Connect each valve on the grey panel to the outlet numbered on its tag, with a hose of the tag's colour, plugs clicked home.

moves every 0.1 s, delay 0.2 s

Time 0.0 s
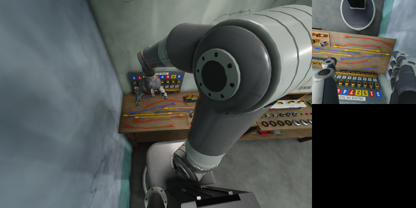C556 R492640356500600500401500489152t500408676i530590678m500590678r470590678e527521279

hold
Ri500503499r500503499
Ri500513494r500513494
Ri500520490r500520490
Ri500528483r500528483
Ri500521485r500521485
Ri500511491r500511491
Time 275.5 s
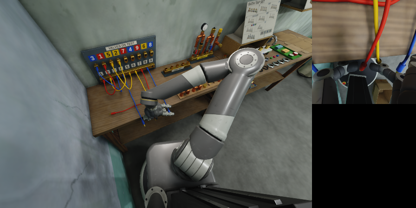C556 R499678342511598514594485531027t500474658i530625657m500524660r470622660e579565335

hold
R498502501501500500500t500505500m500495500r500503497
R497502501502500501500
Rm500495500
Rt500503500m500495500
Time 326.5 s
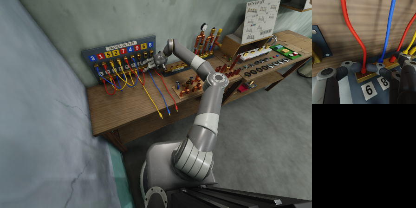C556 R493659452449584520417459463008t500483656i530594676m500514658r470600675e576606353

R499499502t500499500m500501500
Rt500497499m500502499
Rt500496500m500503499
R499500501499500500500i500502499m500503499r500502499
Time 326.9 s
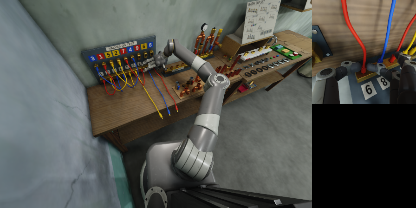C556 R493659451450584521417460462011t500481656i530594676m500516659r470600675e578607352

Rm500503500
Ri500513493m500502501r500512493
Rt500498501i500516491m500502501r500514491
Ri500521488m500502501r500513491
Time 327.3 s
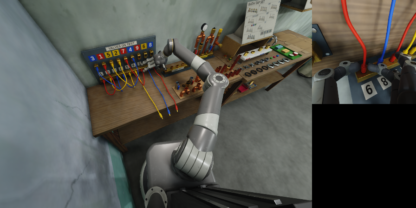C556 R493659452450584520417459463018t500478656i530596675m500519658r470601674e577607352

R501499497t500496501i500514491m500504501r500511492
R503497494i500511492r500511491
R506494488i500507494
R509491482i500506495
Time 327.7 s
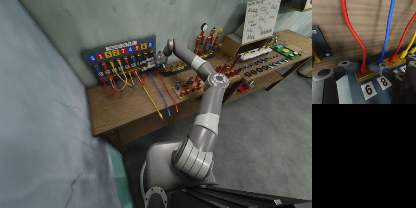C556 R493658451450584520417459463023t500476657i530617663m500522659r470618663e578607352

R513485477500500499500r500504496
R517476474501500497500
R518474473501504496500r500505496e524479479
R517478472499510496500e523481478
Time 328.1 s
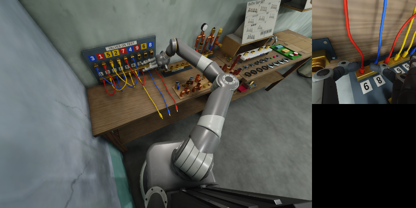C556 R498653442451584521416461463026t500474657i530624657m500524660r470621660e586603347

R514486473498516497500r500503497e520479478
R512493474497523498500e517477478
R511498474496527498500e512476480
R510500474496528498500e508476482
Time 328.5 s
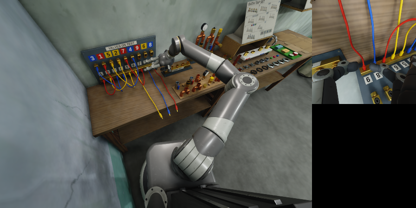C556 R505645431460587529408465480027t500474657i530624657m500524660r470625657e596594337

R510500474496528498500e504476484
R511499474496528499500e501476486
R511500475496529500500e499477488
R511500474495529500500e496479490
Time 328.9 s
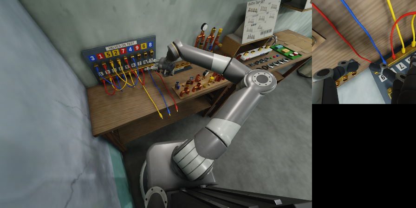C556 R510645419478590538408467522027t500474657i530624657m500524660r470625657e600583329

R511500474495528500500e495480491
R510499475496528501500e495482492
R510499475496528501500e495484494
R511501474496528501500e495486494
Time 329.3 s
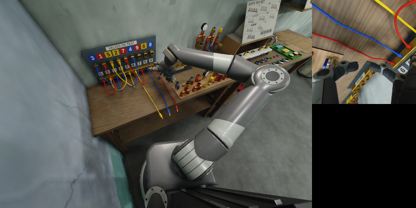C556 R516645408494592539427469562027t500474657i530624657m500524660r470625657e600574323

R511501475496528502500e496488494
R511500475496529502500e496489494
R511500474496528502500e498491494
R510499474497528503500e500493494
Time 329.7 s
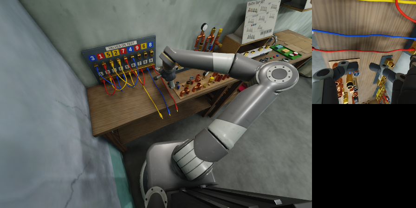C556 R521645396507594534462472588027t500474657i530624657m500524660r470625657e598568320

R510499475498528503500e502495493
R511500475498528503500e503497493
R511501475498528504500
R511502475498529504500
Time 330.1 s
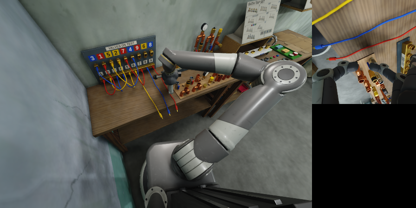C556 R526644385516595525504474596027t500474657i530624657m500524660r470625657e598565317

R511505474499529504500
R510507474499528504500e511507492
R511510474500528503500e512510493
R511513475500528503500e513511492
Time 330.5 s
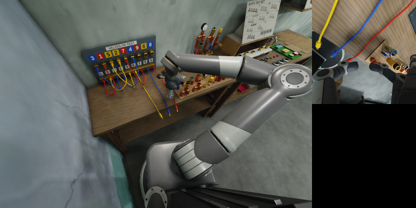C556 R531646373519597516547477585027t500474657i530624657m500524660r470625657e602565312

R510513475501528503500e514512491
R510513475501528503500
R509516477501525503500
R508521481501520502500
